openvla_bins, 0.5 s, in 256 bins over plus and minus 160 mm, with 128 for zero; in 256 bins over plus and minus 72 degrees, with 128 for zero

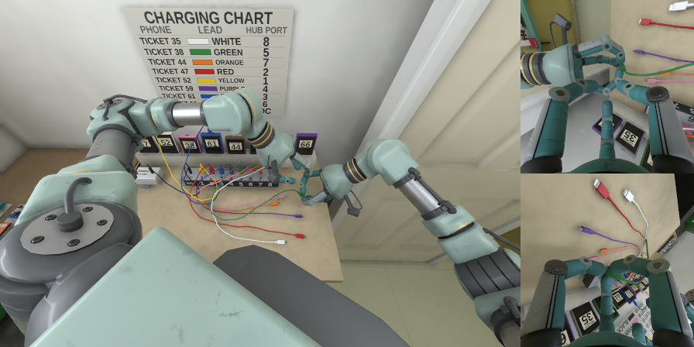R 129 71 603, -66 47 59, -75 -45 -48, 11, tips 0 -12 131, 13 6 133, -13 6 133. L 102 -1 545, 61 52 60, -69 71 9, 32, tips 0 24 147, 21 -12 146, -21 -12 146. Base. Head 33 50. Camera 600, 0 -64 -77

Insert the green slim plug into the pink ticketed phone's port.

131 108 133 129 117 135 0 128 128 128 128 128 128 128 128 128 135 128 128 128 128 128 58 128 128 128 128 128 128 128 128 128 128 128 128 128 128
